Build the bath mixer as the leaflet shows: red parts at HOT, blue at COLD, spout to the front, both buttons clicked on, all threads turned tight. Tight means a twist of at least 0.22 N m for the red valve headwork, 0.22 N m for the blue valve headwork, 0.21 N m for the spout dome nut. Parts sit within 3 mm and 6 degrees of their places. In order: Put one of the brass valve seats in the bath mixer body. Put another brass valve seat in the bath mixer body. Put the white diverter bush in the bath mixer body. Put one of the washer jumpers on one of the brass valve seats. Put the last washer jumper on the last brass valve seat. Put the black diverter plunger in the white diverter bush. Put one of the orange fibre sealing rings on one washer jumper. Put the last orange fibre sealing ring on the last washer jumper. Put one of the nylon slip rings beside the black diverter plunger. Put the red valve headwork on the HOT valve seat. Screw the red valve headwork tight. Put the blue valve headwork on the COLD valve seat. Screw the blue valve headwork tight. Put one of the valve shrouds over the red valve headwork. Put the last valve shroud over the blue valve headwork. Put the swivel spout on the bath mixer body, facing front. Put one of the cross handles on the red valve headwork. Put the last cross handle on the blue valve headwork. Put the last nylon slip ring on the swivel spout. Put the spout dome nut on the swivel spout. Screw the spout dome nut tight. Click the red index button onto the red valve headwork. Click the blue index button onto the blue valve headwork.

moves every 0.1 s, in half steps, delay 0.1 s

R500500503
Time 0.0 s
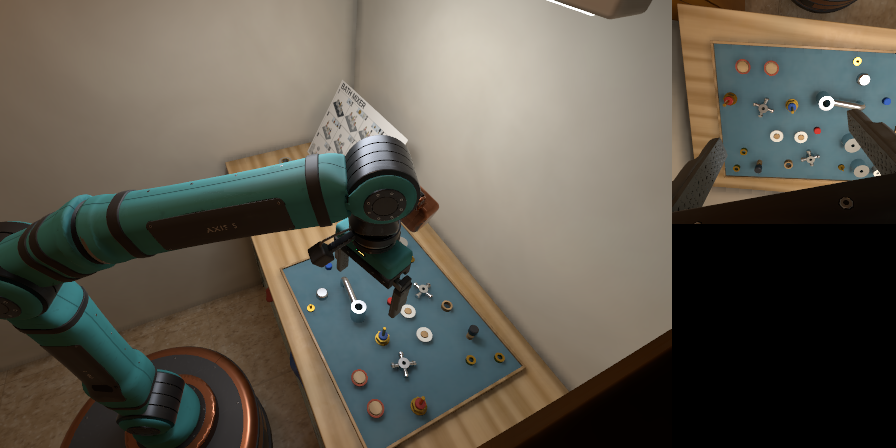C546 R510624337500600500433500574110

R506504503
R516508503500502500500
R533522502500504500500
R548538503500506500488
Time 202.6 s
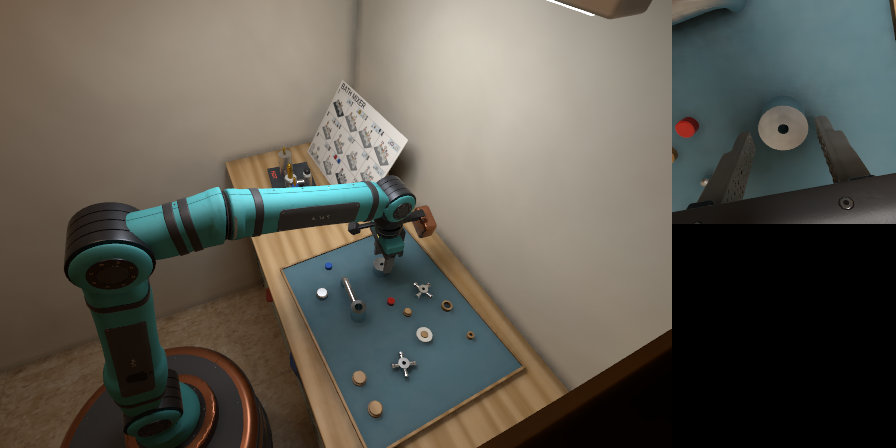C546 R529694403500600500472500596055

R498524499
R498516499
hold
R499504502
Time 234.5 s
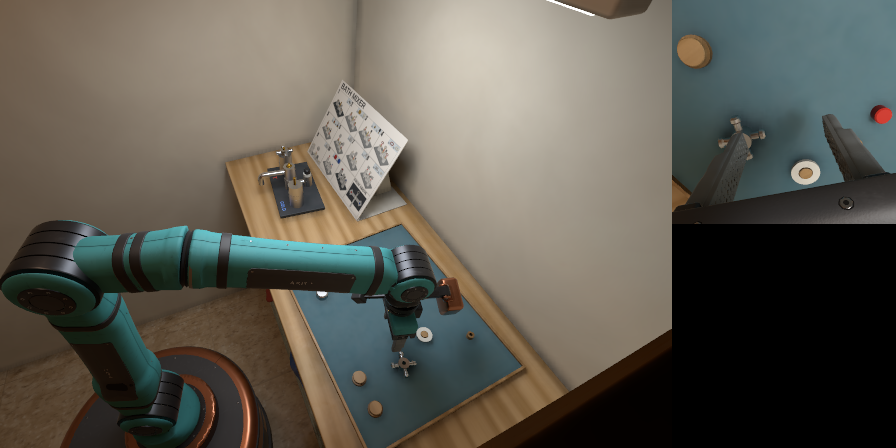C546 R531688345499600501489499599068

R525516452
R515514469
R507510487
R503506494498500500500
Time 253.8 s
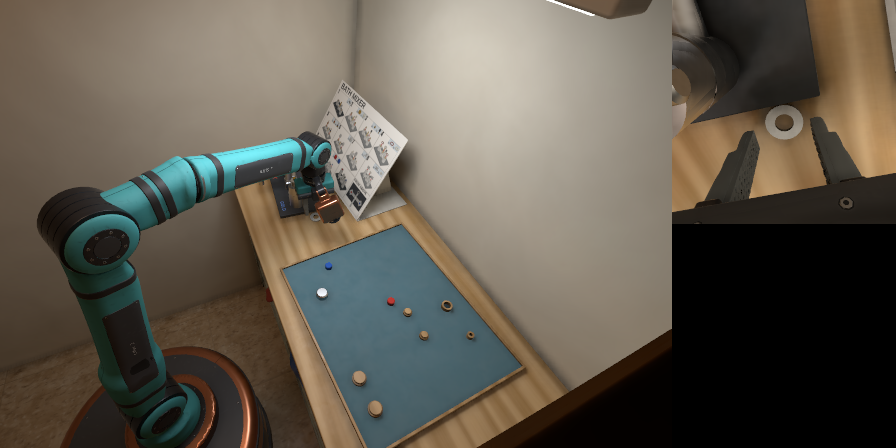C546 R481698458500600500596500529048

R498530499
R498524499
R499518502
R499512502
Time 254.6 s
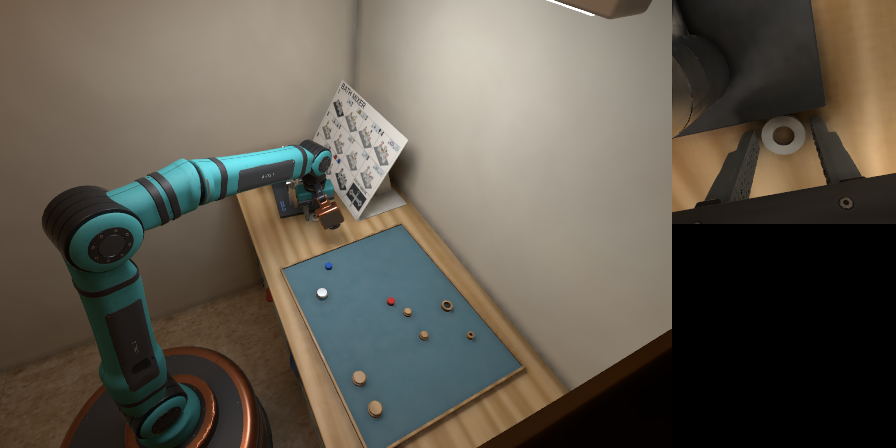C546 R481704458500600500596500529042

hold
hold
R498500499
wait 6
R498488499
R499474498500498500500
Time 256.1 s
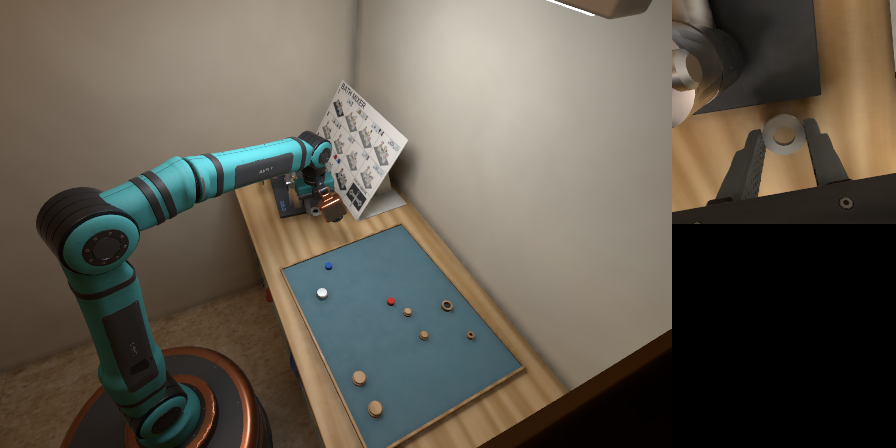C546 R481692457499600500591500542036

R480384528500416500500
R472392542500412500500
R457416563500410500500
R444442584500410500500
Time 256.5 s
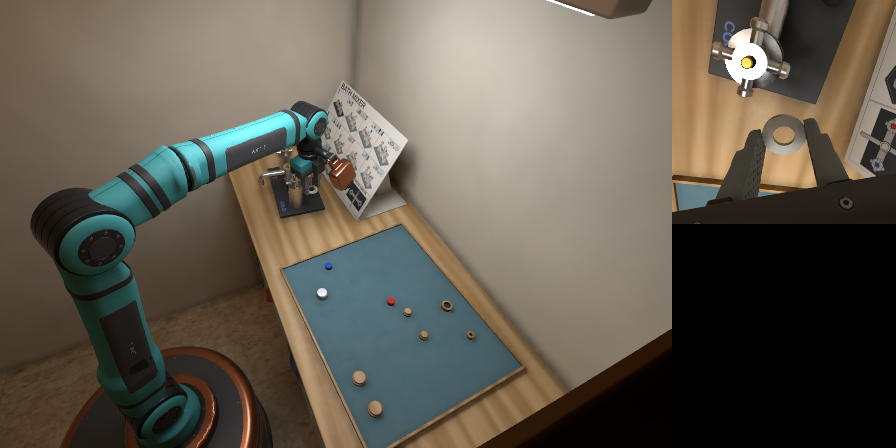C546 R477673464500600500559500581036

R434466600500410500500
R431482605502412499500
R433492597503412501500
R441500587502414502500
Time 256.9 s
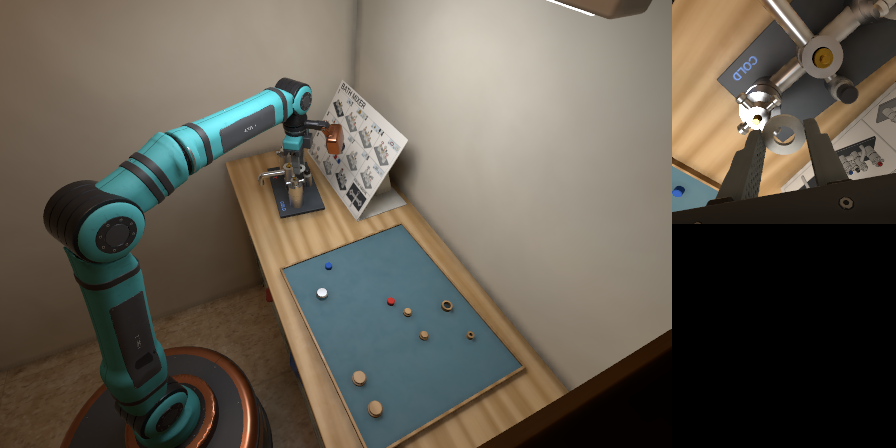C546 R466668481500600499509501600036

R454512568502428502500
R465522552500448500500
R477524531500472500500
R489522514500488500500
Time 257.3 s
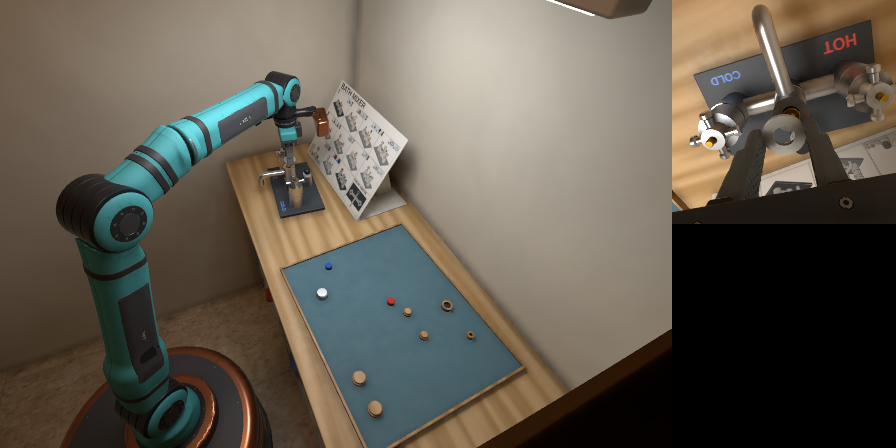C546 R460671491500600499473501596036

R495516505
hold
hold
hold
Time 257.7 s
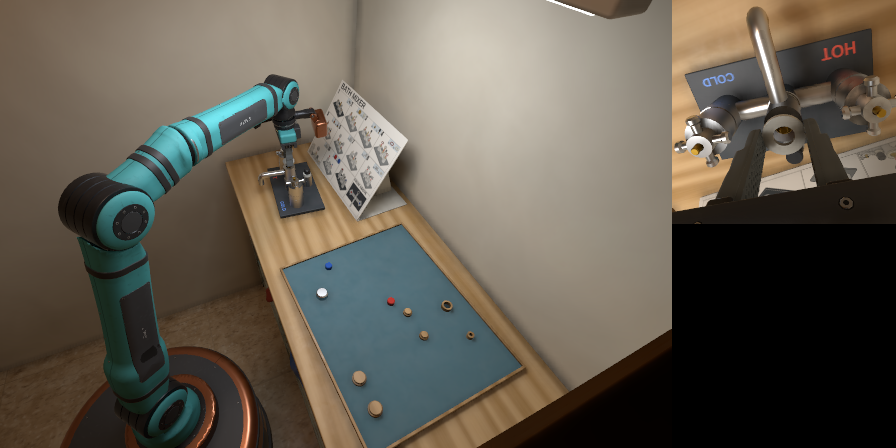C546 R459673491500600500472500596036

R498508499
R498516499
R498520499
R498520499
R498516499
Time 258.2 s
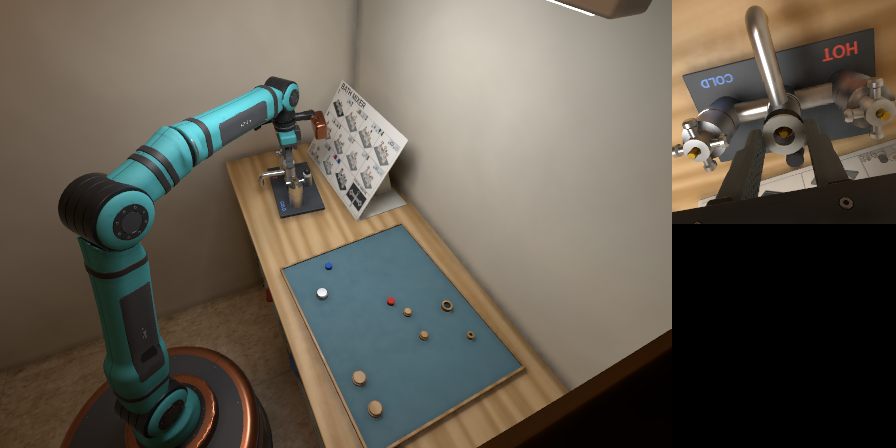C546 R459675491500600500472500596036

R498512499
hold
hold
hold
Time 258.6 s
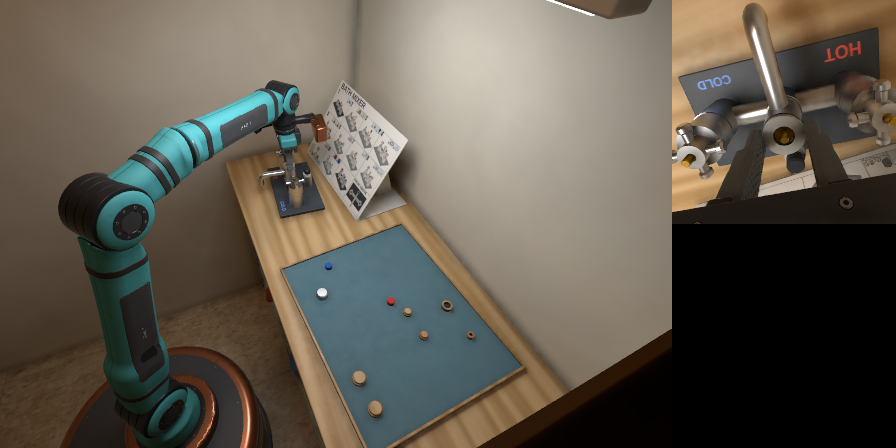C546 R459677491500600500472500596036

R498500499500500500512
hold
hold
hold
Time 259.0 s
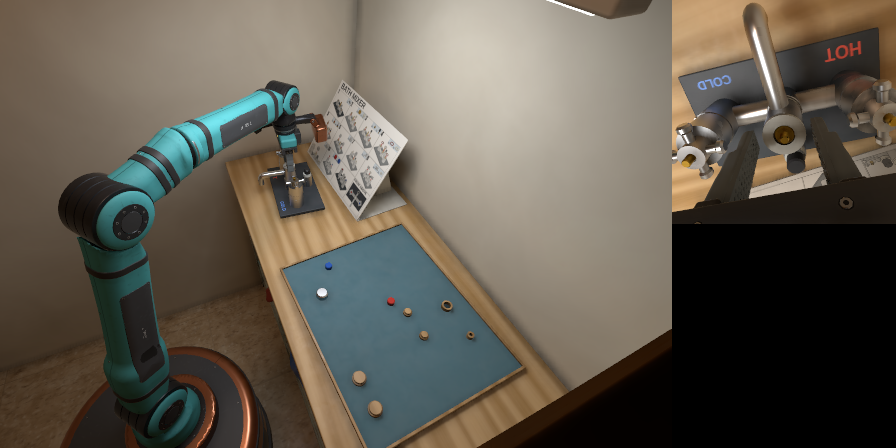C546 R459677491500600500472500596048

R499498502500498500500
R500488500500488500500
R500476494500476500500
R505462472500456500500
R513458447503438499500
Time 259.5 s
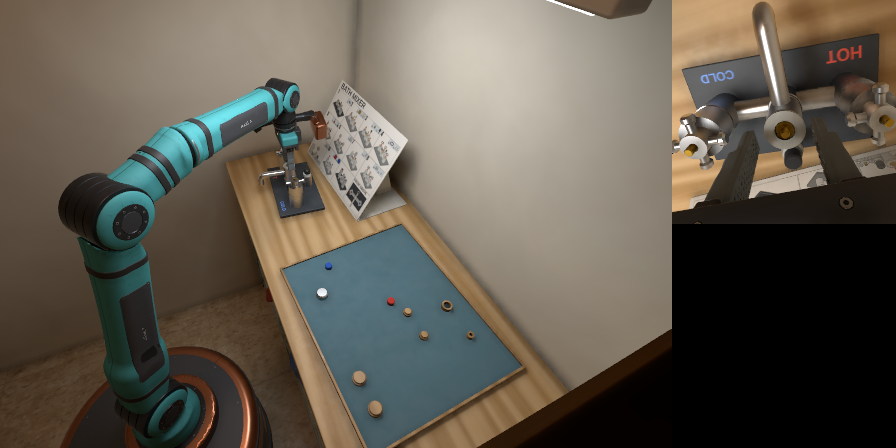C546 R460673490500600500460500592048

R522470416502426501500
R527488391500422500496
R529506378500422500500
R531516373500422500500
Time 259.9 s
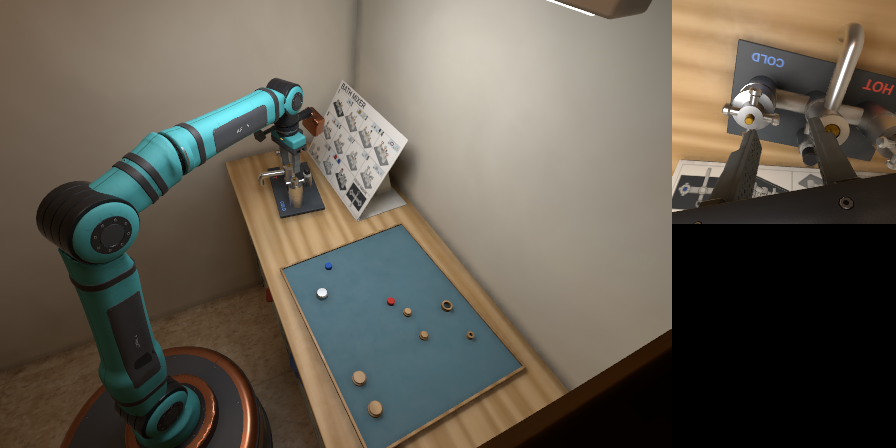C546 R464670473500600500424500565044

R531524373500420500500
R532526375499420498497
R531528375499420498500
R531528374499422498500
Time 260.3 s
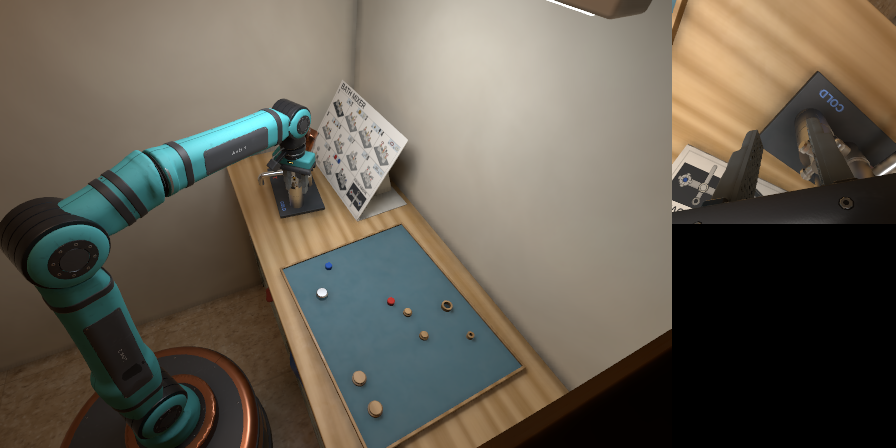C546 R470674451500600500403500522041

R531528374500422500500
R531528376500422500500
R532528376500428500500
R531528375498438500500
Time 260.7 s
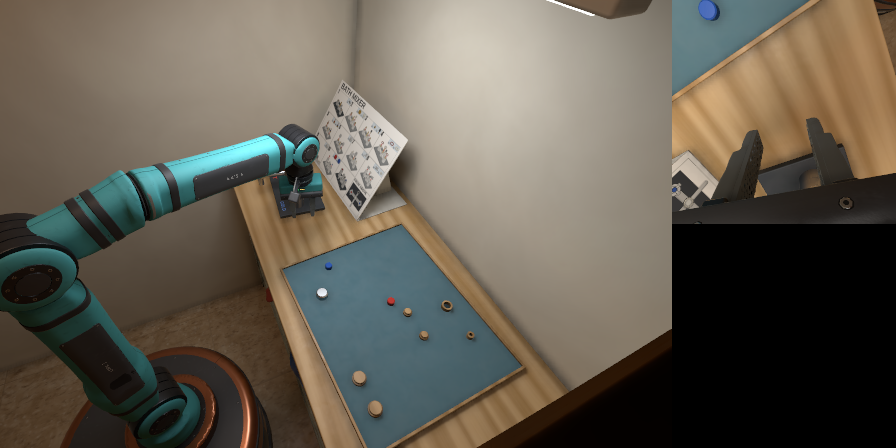C546 R475679429499600501403500476041

R533530376498458500500
R533528376
R533530377
R532528378
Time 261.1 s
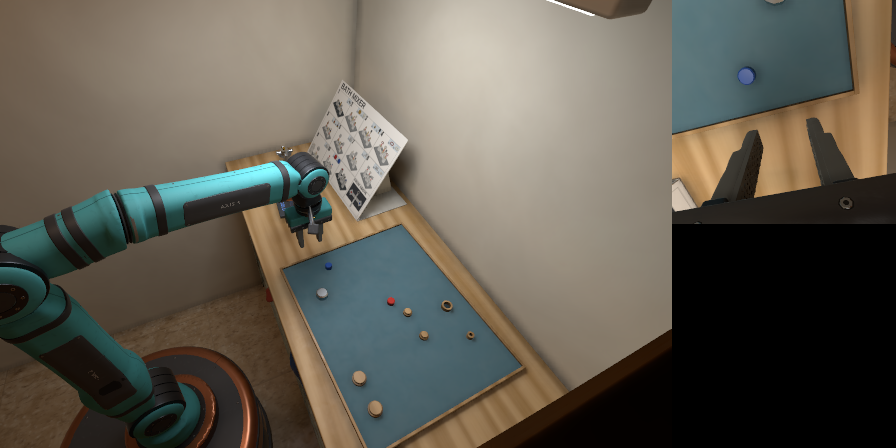C546 R481684408499600501409500458041

R531528386
R527528398
R522524415
R518522433
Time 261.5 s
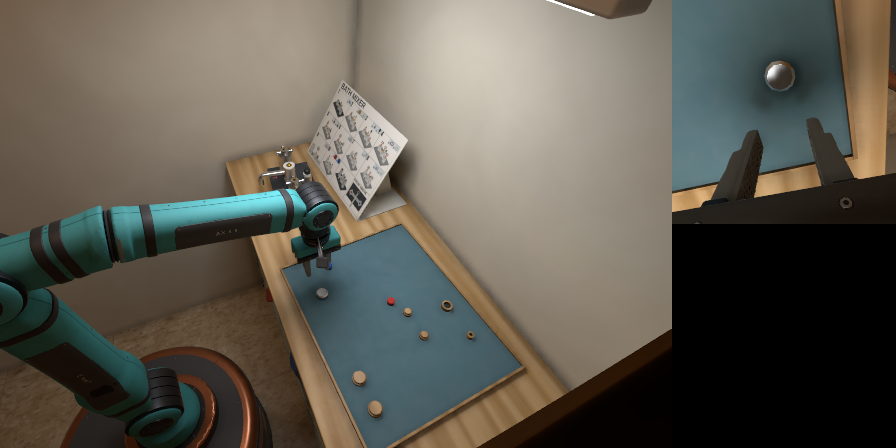C546 R486688389499600501409500458041

R512518455
R508516473
hold
R501506498
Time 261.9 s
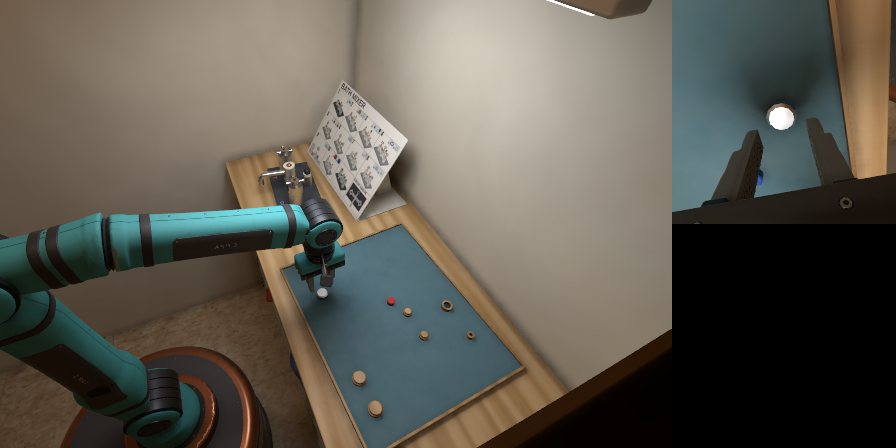C546 R488691383499600501409500459041

hold
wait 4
R501502503
hold
hold
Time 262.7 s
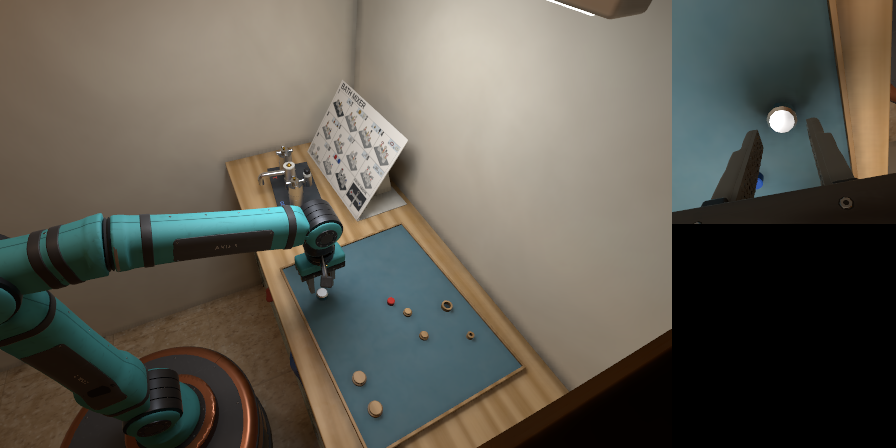C546 R488691383499600500409500459041

hold
R501510503
R501520503
R501534503
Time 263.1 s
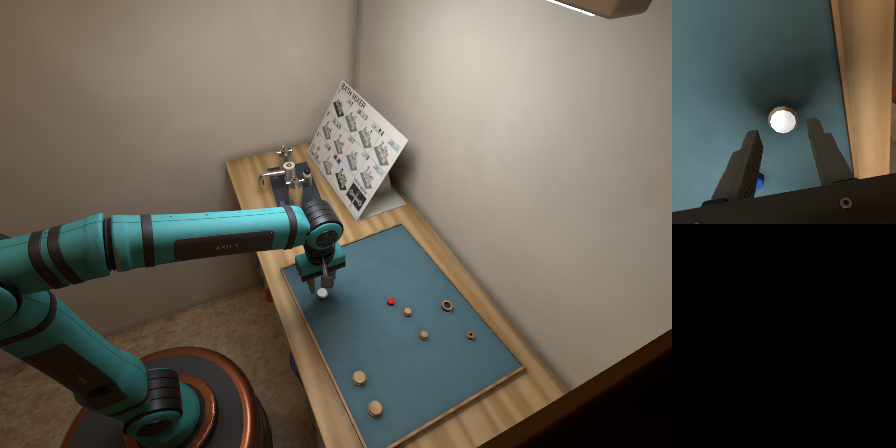C546 R488692383499600500409500459041

R499540502
R499540502
R499532502
R499522502
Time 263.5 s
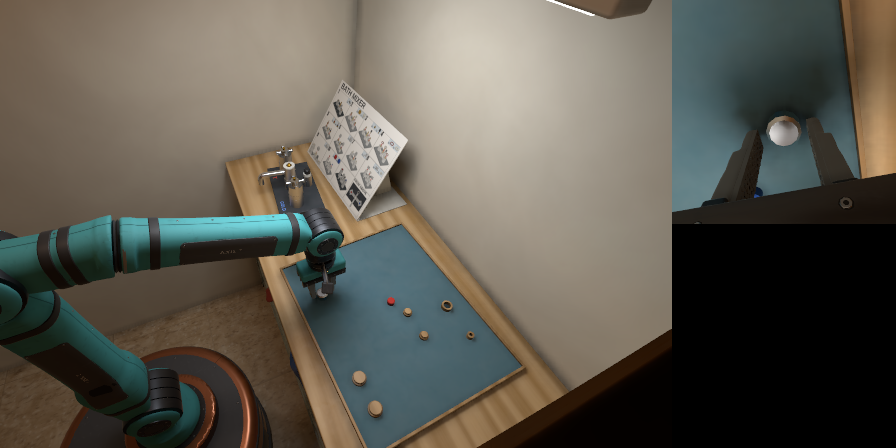C546 R488699383499600500409500459041

R499516502
hold
hold
hold
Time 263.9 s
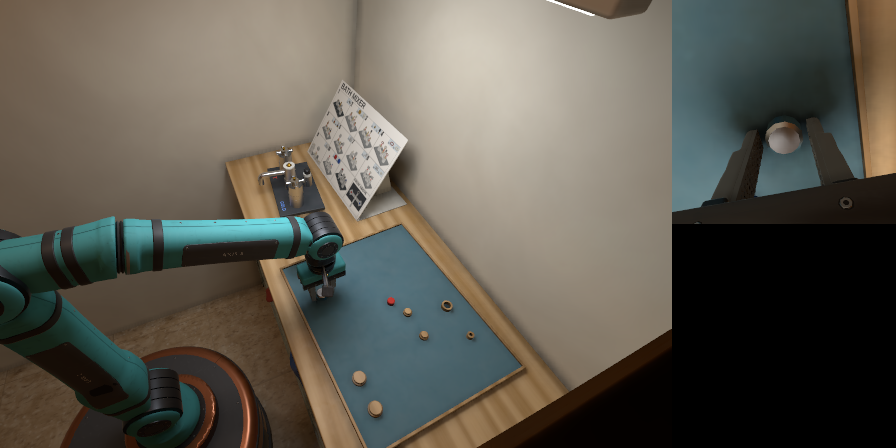C546 R488701383499600500409500459041

R499500502498500499478
hold
hold
hold
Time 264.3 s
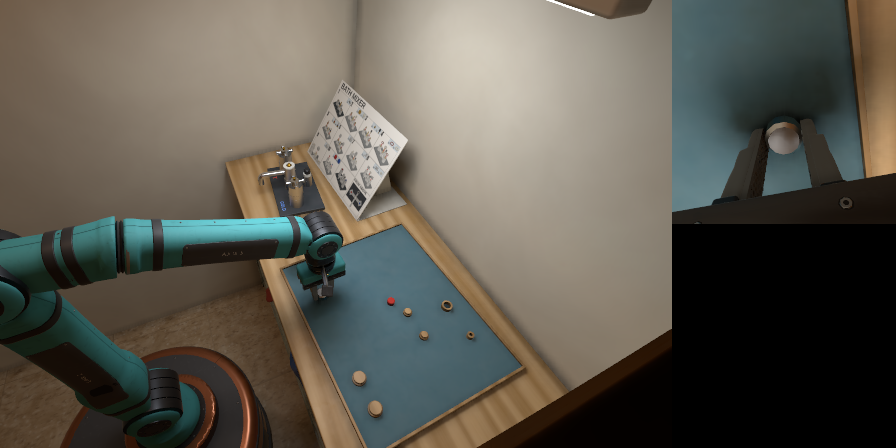C546 R488701383500600500409500459030

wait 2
R498488504500492500500
R497476512500482500500
R491460533500466500500
R485452557500452500500
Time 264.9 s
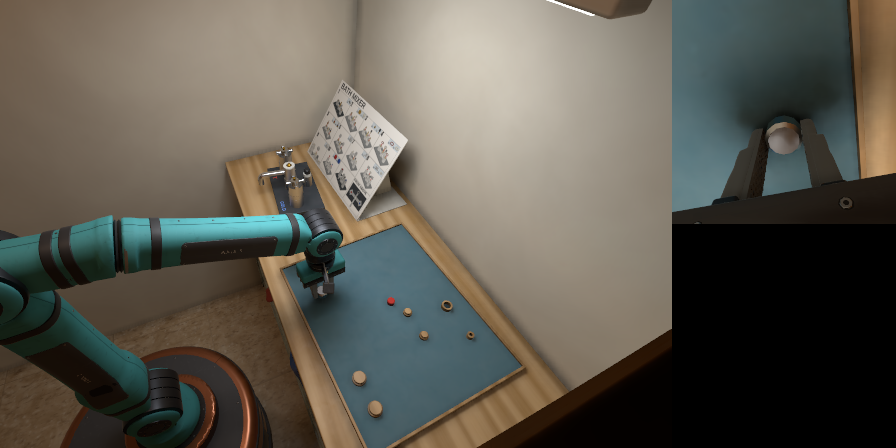C546 R487697385500600500413500451030

R477448586500444500500
R472450606502442501500
R470456620502442501500
R468460625501440501500
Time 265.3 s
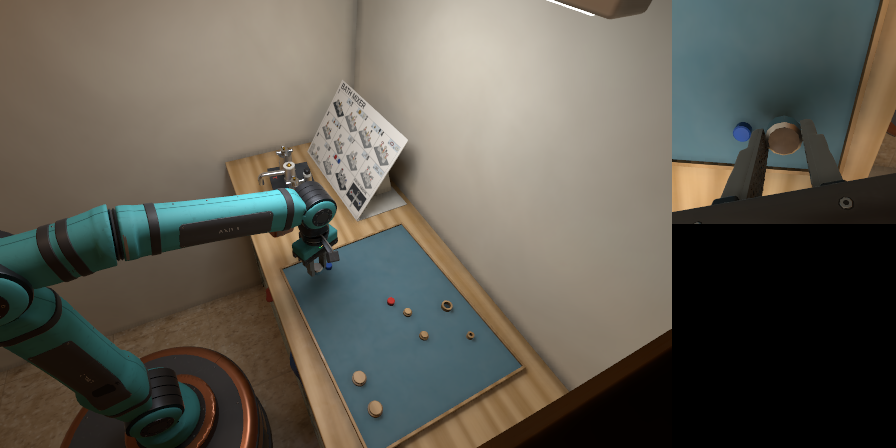C546 R483688401500600500435500424030

R467462627500440500500
R466464628500440500500
R464466628501440502500
R465466627501440502500
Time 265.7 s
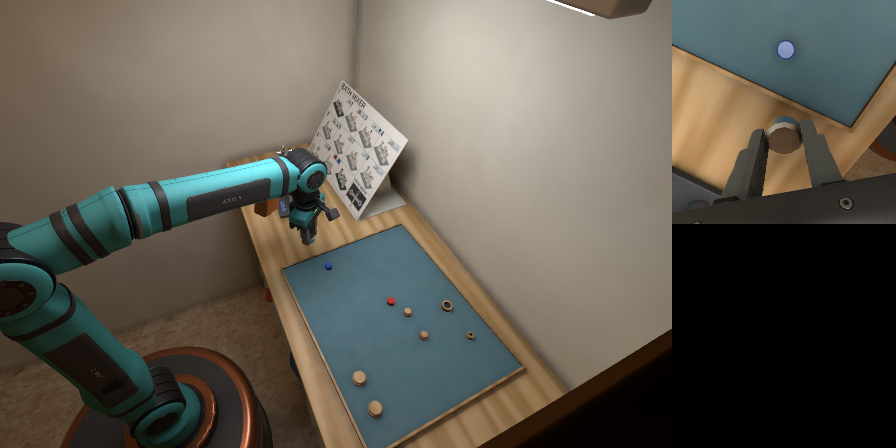C546 R478682422500600499465499406030

R466466628501440502500
R466464629502442499500
R466466630502442500500
R466464627502442500500
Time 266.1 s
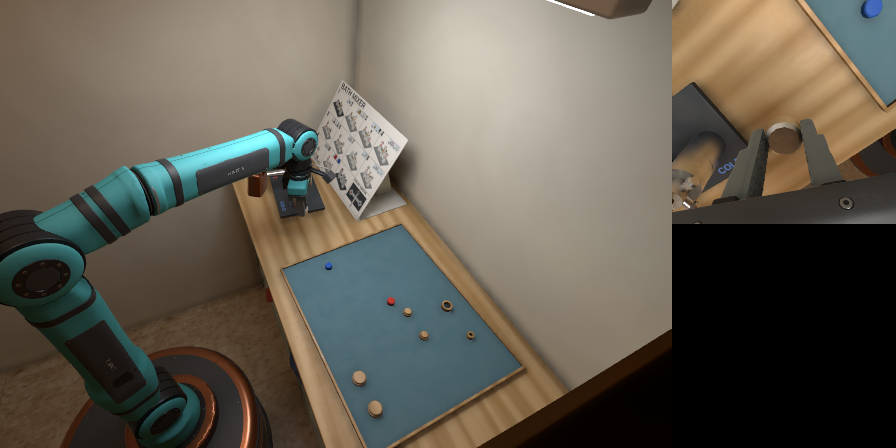C546 R472675444500600500500500400030

R466466628500440502500
R466466627500440502500
R466466628500440500500
R467466624502442501500
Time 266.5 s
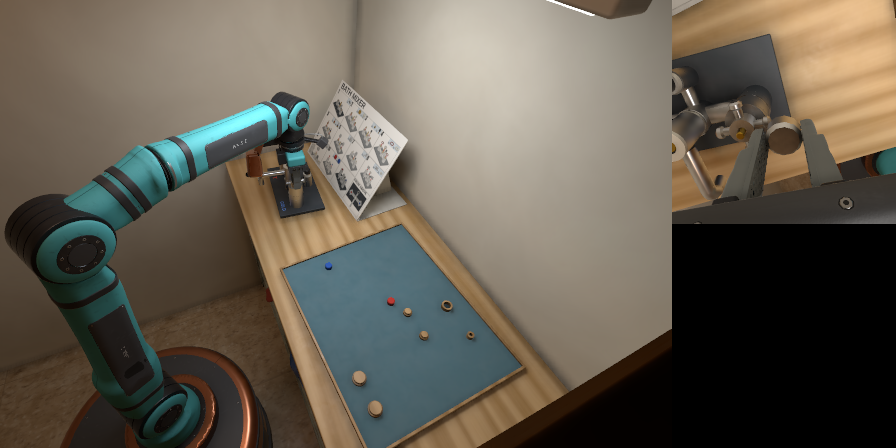C546 R466669466500600499536499407030

R466470616502442501500
R471474606502444501500
R474482589500452500500
R480488572500464500500
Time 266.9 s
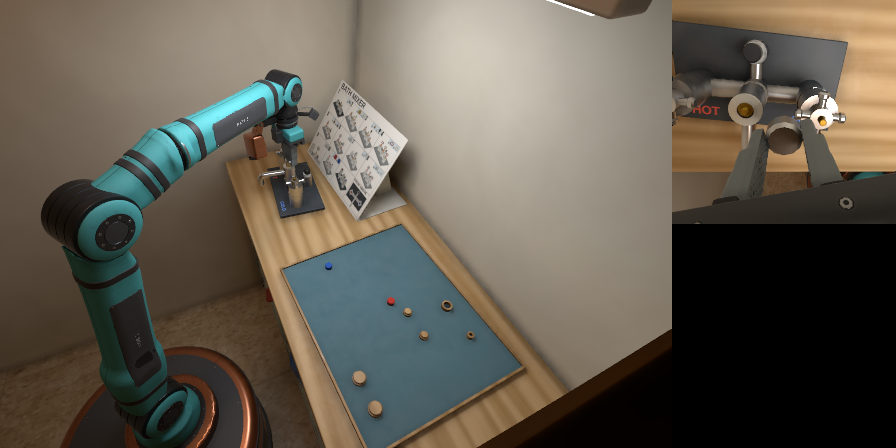C546 R461664485500600500564500424030

R486498548
R491504527
R494506511501498499500
hold
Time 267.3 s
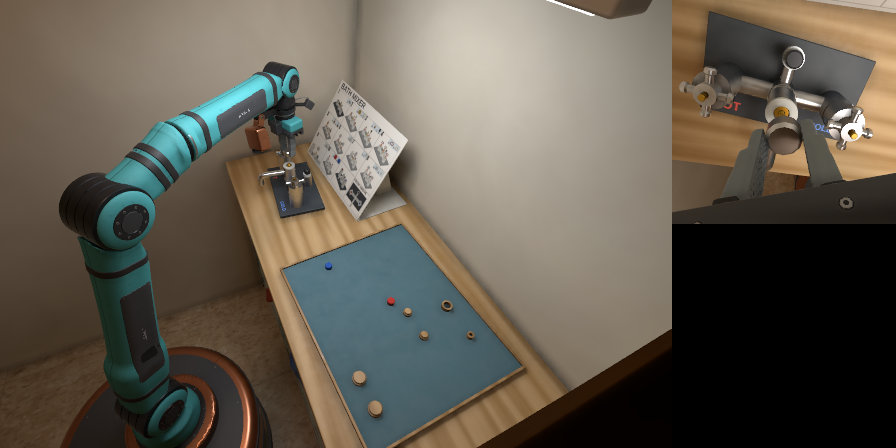C546 R460664491500600500571500429030

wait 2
R499500501
R499502501
R497512500
R496522499
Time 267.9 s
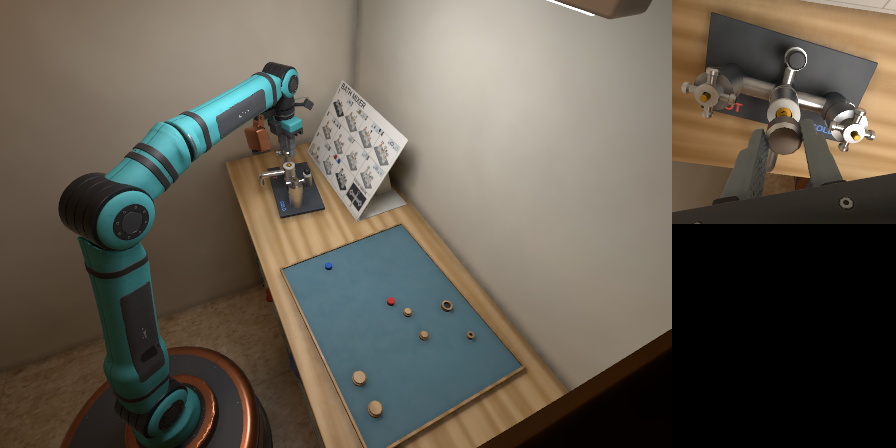C546 R460664491500600500571500430030

R496534499
R497538500
R499536501
R499528501
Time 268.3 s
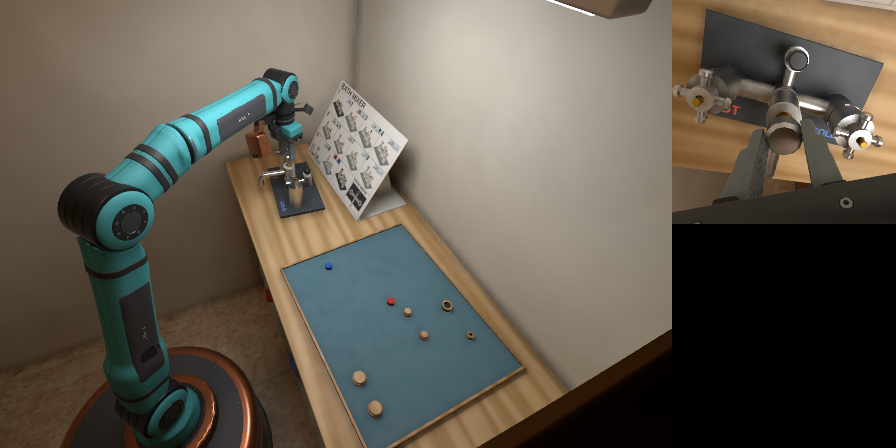C546 R459670491500600500571500430030

R497520500
R499514499
R499510499
hold
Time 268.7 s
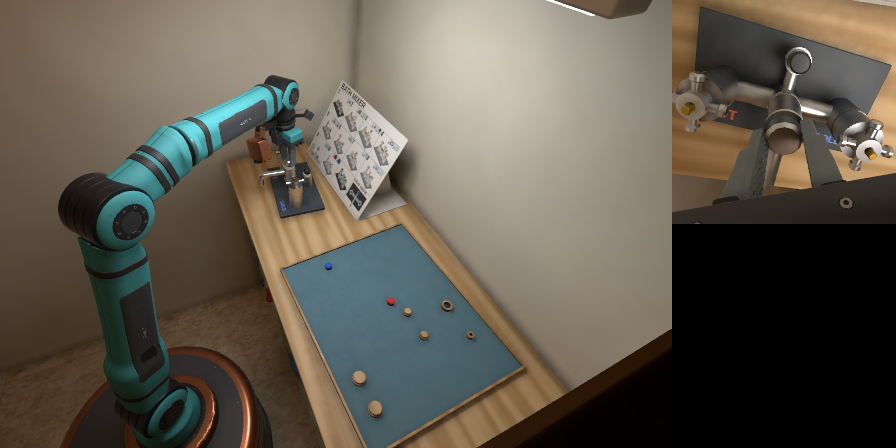C546 R459673491500600500571500430031

R499504501
hold
hold
R499502501500546500500
R499502501500592500500
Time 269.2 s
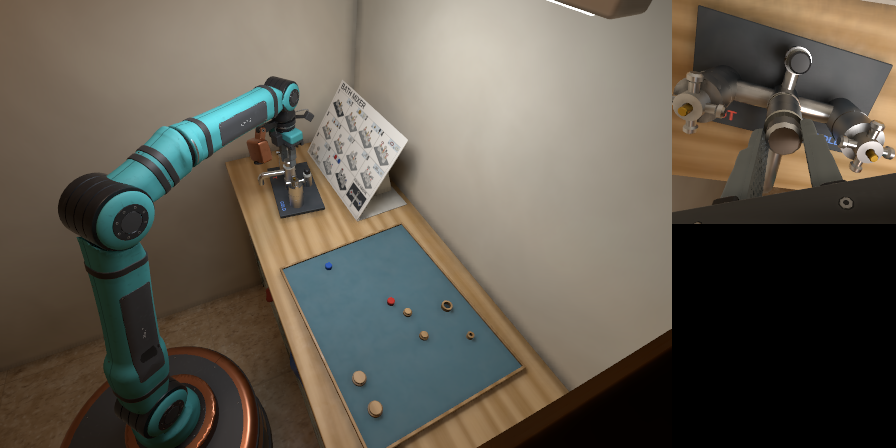C546 R459674491500600500570500429031

R499502501500626500500
R499502502500634500500
R499502502500636500500
R498502502500638500500
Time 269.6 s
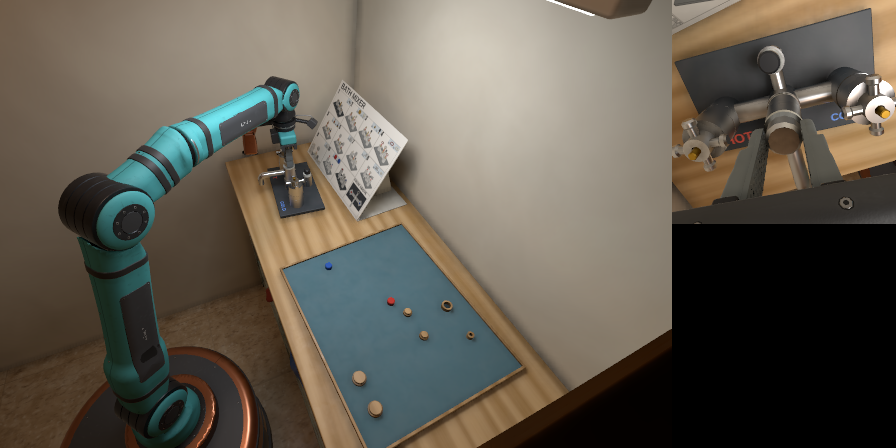C546 R459674491500600500507500400030

R498502502500640500500
R498502500500640500500
R498502501500640500500
R498502501500638500500
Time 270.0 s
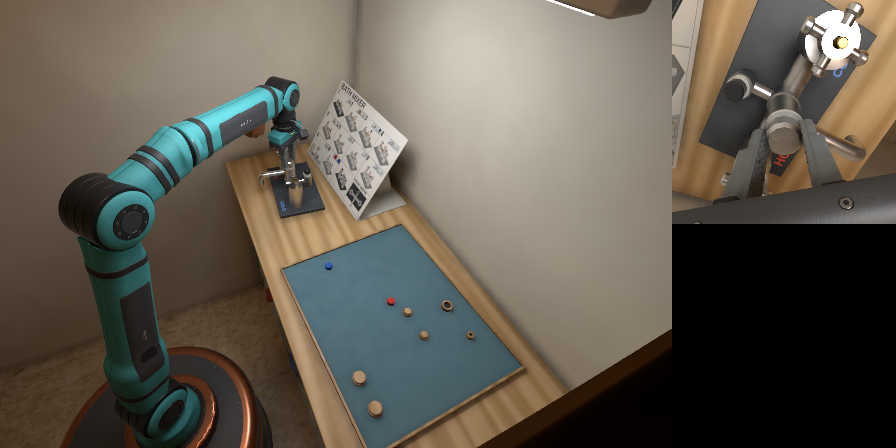C546 R459674491499600500431499428030

R499502502500636500500
R499502502500636500500
R499502502500636500500
R500502502500638498500
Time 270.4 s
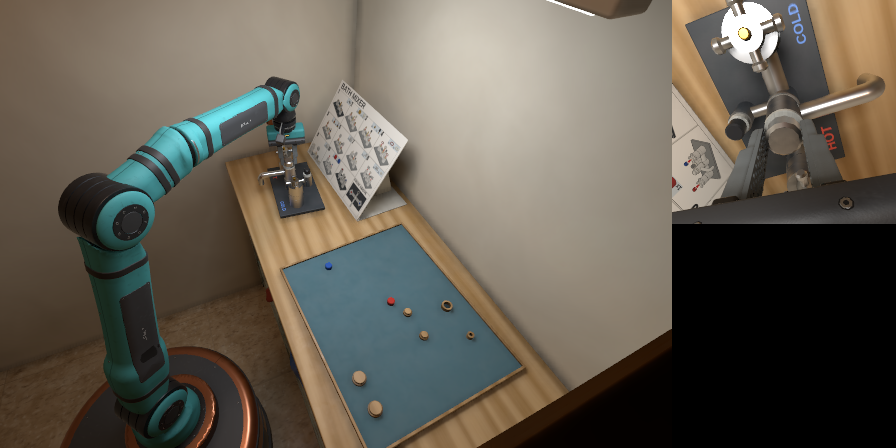C546 R459674491499600500400499502031

R498502502500638498500
R499502503499640498500
R498502501499640498500
R499502501499638499500
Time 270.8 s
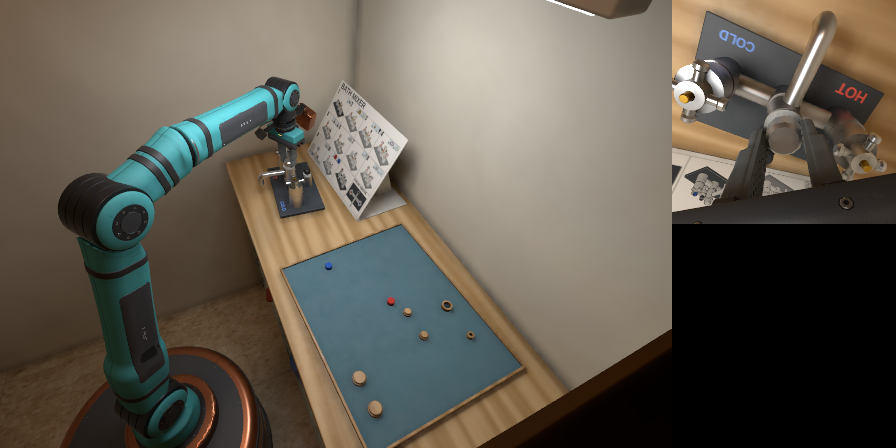C546 R459674491499600500434500575031

R499502502498636499500
R499502502498634499500
R500502502498636500500
R500502502498638500500
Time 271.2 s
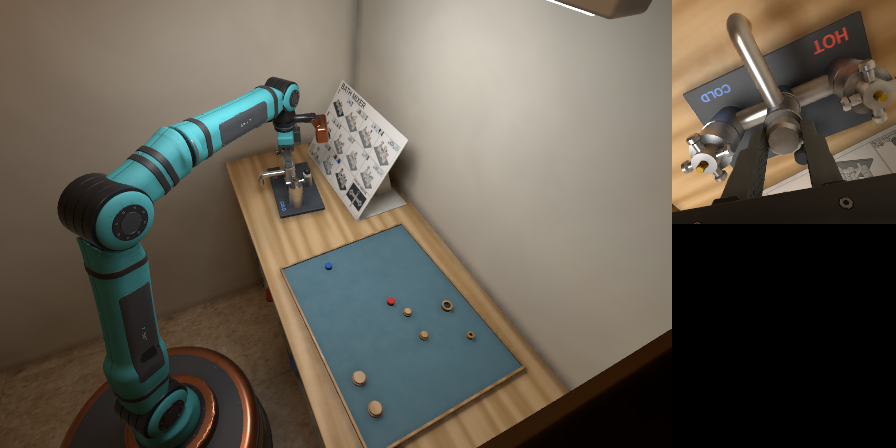C546 R459674491500600500510500599031

R500502502498640500500
R498502501498638501500
R498502501500636500500
R499502501500634500500
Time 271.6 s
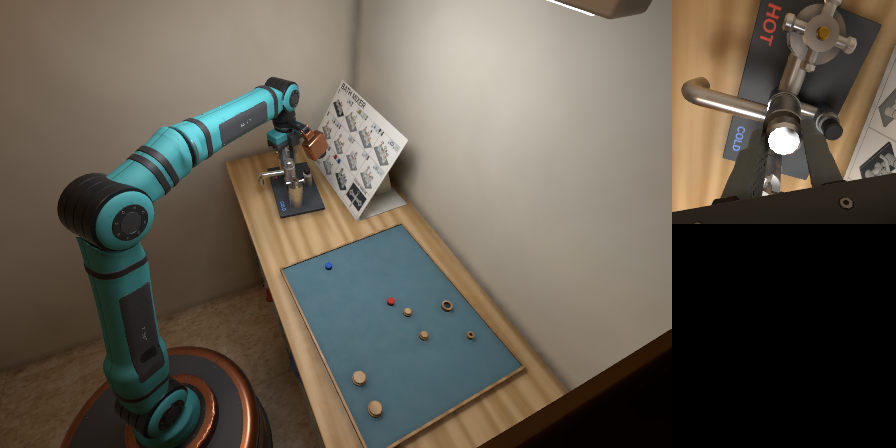C546 R459674491500600500581500559031

R499502502499636502500
R499502502499620502500
R500502502500580500500
hold
